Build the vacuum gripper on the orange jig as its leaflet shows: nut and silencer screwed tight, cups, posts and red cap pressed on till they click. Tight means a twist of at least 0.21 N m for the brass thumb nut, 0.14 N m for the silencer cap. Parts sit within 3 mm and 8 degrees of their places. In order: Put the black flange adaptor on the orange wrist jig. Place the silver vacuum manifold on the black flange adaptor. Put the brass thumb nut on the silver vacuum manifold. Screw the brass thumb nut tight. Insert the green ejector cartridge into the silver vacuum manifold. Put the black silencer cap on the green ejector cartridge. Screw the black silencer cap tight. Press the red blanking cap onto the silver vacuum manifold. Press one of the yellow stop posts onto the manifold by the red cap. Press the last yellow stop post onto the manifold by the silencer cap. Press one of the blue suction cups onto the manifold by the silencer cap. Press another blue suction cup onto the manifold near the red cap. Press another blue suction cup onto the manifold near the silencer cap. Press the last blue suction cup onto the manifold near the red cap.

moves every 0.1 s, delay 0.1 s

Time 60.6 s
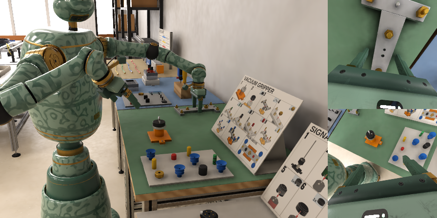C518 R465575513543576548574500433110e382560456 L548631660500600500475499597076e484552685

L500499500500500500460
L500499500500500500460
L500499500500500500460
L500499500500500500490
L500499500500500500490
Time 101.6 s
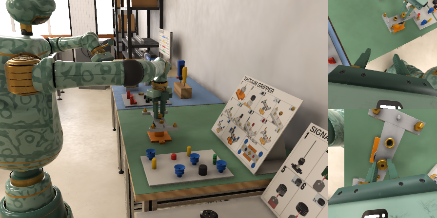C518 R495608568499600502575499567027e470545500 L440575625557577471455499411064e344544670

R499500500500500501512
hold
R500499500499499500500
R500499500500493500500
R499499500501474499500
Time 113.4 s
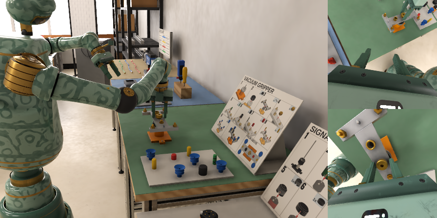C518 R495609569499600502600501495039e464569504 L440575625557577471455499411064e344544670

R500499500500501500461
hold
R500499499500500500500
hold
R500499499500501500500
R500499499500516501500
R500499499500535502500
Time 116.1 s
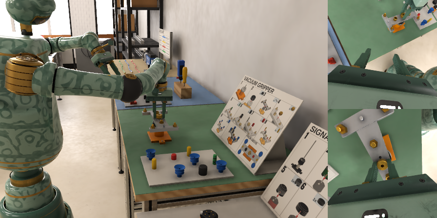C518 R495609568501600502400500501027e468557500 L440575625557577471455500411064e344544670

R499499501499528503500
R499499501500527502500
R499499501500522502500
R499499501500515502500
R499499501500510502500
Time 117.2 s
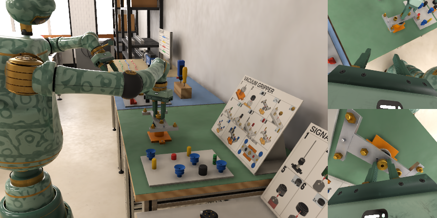C518 R495609568501600501414500551027e469555500 L440575625557577471455499411064e344544670

R500500500500519500500
R500500500500515500500
hold
hold
R500500500500501501518
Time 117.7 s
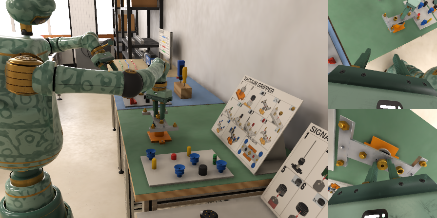C518 R495609568501600501425500566027e469554500 L440575625557577471455499411064e344544670

hold
hold
R499499500
hold
hold
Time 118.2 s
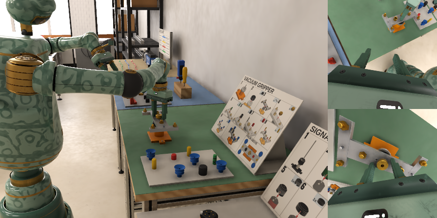C518 R495609569500600501425499566045e469554500 L440575625557577471455499411064e344544670

hold
hold
R500485499500499499500
R501471498500497498500
R506467492501488496500
R513471484500477493500
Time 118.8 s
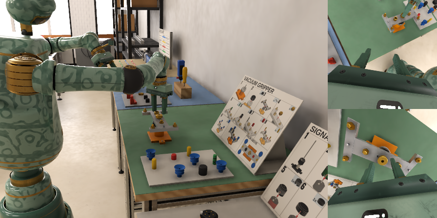C518 R496599567504600502420502560045e470549498 L440575625557577471455499411064e344544670

R520482475499470490500
R524493470499466489500
R524501468497465488500
R524505468495466487500
R525506469494466487500
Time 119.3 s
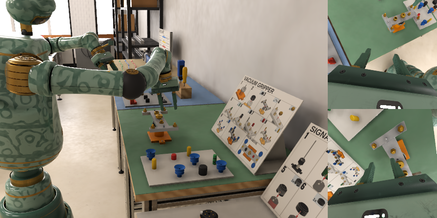C518 R507595553520598505402520508045e472551485 L440575625557577471455499411064e344544670

R525507469493466488500
R524508469491466487500
R524508469490467486500
R524508469489467486500
R523509469487468487500
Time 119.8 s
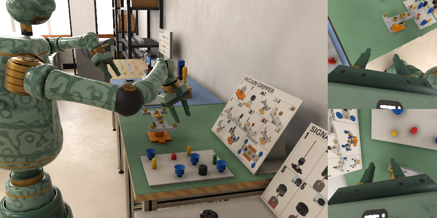C518 R520599536538592507424536445045e470559468 L440575625557577471455499411064e344544670

R524509468486468486500
R524508469485469486500
R523509469484470485500
R523509470483471485500
R523509470482472486500
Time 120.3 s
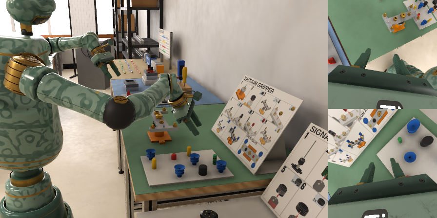C518 R534605517557582510484522404045e465563451 L440575625557577471455499411064e344544670

R523511469482474486500
R521513470486481489500
R519514472491489494500
R512516482496495497500
R504516493
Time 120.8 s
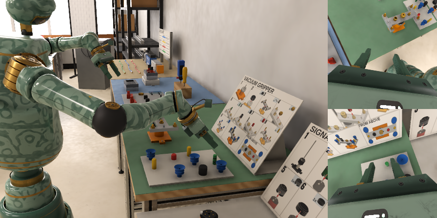C518 R545612503566575511516500401045e461565443 L440575625557577471455499411064e344544670

R501510499
R500503500
hold
hold
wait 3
R501506499501501500484
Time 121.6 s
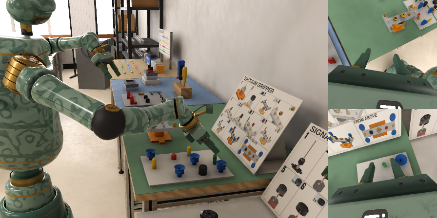C518 R545615502566574511516500401045e460566443 L440575625557577471455499411064e344544670

R503512499
R503514500
R503511501
R502508500
R501505500
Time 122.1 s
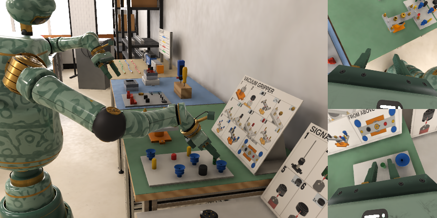C518 R547621502566574511515501401029e460568445 L440575625557577471455499411064e344544670

hold
R500500500
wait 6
R500499500500500500471
hold
hold
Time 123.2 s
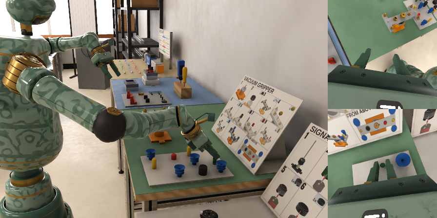C518 R547622502566574511515501401013e460569446 L440575625557577471455499411064e344544670

hold
hold
hold
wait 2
R499492499
R499483499
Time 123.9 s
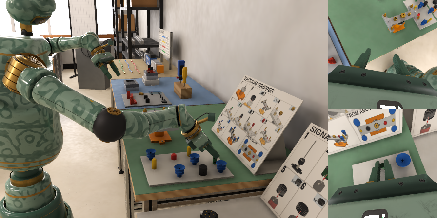C518 R547621502566574511515501401012e460569445 L440575625557577471455499411064e344544670

R500471500500499500500
R498464502499497500500
R490461509499494501500
R480462518499490502500
R471471527499488502500
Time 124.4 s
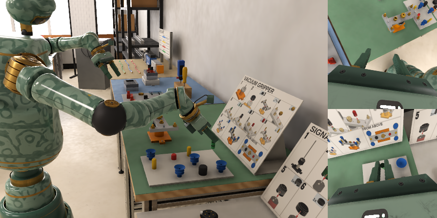C518 R543603506564575516524500403012e461561442 L440575625557577471455499411064e344544670

R464480532500487502500e502490498
R461487535500487502500e502493500
R460490536500487501500e503496504
R460492537500487501500
R460492537500487501500
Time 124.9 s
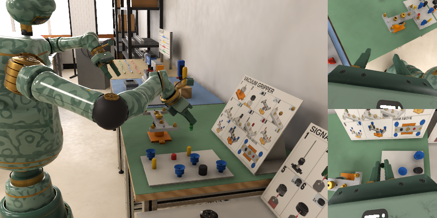C518 R525595523558576528544500410012e462558442 L440575625557577471455499411064e344544670

R461493538500487501500
R462494540500487500500
R465493541501487500500
R467493543501487500500
R470493544501487499500
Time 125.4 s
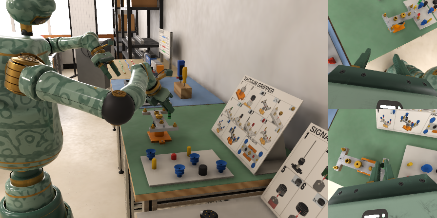C518 R505592545549577541564500424012e466558450 L440575625557577471455499411064e344544670

R473493546501487499500
R476494547502487499500
R479495547502488499500
R483499543502491499500
R487504535502494499500
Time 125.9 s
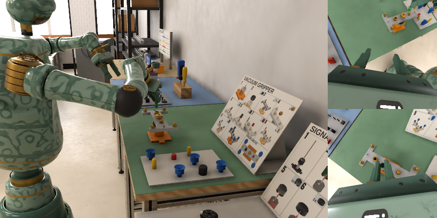C518 R492589571540575553580500440012e470559468 L440575625557577471455500411064e344544670

R493510520501496499500
R497513507
R499509500
R500504499
hold
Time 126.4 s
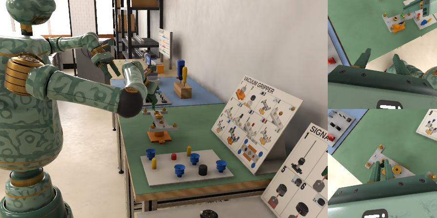C518 R490594579538574556583500444012e470563476 L440575625557577471455499411064e344544670

hold
hold
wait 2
R504502507499500499500
R509505514498500499500
R508507513
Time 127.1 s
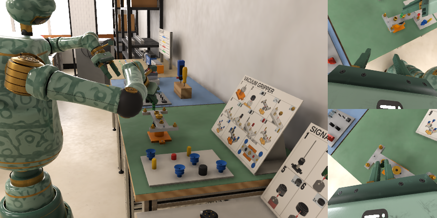C518 R491595581538574555583498445012e470563480 L440575625557577471455500411064e344544670

R505507508499500499500
R502506503
R500505501
R500505500
R500505500
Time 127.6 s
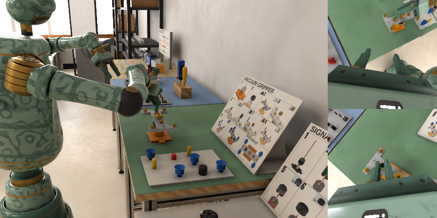C518 R493598584539575554583497445012e470564482 L440575625557577471455499411064e344544670

R499505499
R500507500
R500507500
R500507499
R500507499
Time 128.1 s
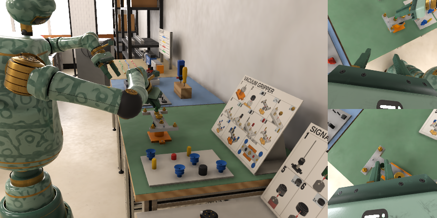C518 R493602584539575554583497445012e469566482 L440575625557577471455499411064e344544670

R500507500
R500504500
hold
hold
R499500499500500500518
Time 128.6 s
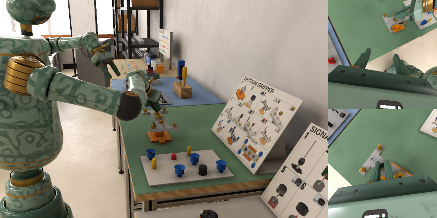C518 R493604584539575554583497445012e469567482 L440575625557577471455499411064e344544670

hold
hold
R500499500
hold
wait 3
R498487498500500500520
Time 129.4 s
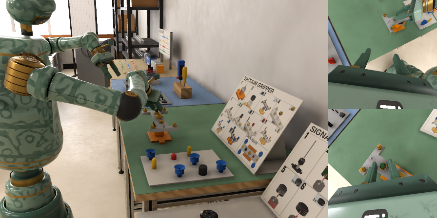C518 R493604584539575554583497445030e469567482 L440575625557577471455499411064e344544670

R498475494499501501500
R503474482498501502500
R509480469496501504500
R516491459494502506500
R519501454493503508500
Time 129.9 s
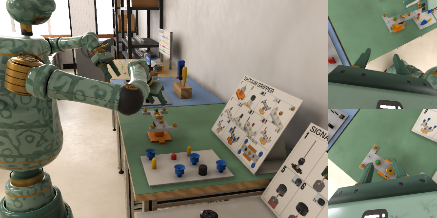C518 R496594572536580549582499443050e471559473 L440575625557577471455499411064e344544670

R520507452492504508500
R521508453492504508500
R521510453492503508500
R520511453492503508500
R520512453492504508500
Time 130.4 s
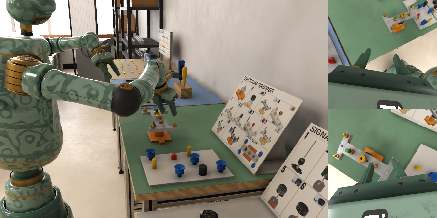C518 R507599545525590535578503437050e469556458 L440575625557577471455499411064e344544670

R520511454492504507500
R520511454492504507500
R520512454492504507500
R520512454491504507500
R520512453491504507500
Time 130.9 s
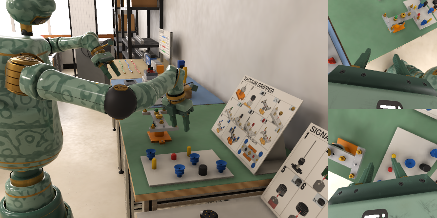C518 R517605523515596521573504432050e467555452 L440575625557577471455499411064e344544670

R520511454491504506500
R519512454491504506500
R519512455491504506500
R519512456492504505500
R517511462494503504500
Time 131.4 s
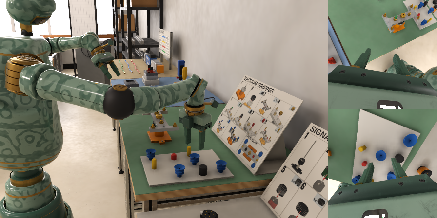C518 R528612495503600504567501425050e467555451 L440575625557577471455499411064e344544670

R514511469495502502500
R508512481
R504513491499500500500
R502508497
hold
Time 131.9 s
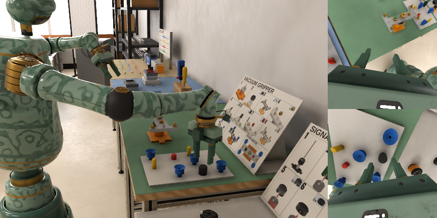C518 R532618485499600500565501424050e467557453 L440575625557577471455499411064e344544670

hold
hold
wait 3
R499508499
R499516498
R500517499
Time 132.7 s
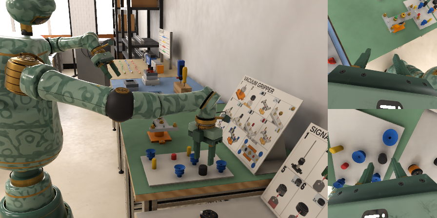C518 R532621485500600500565500424050e467559454 L440575625557577471455499411064e344544670

R500515500
R499511501
R499507500
hold
R500501500
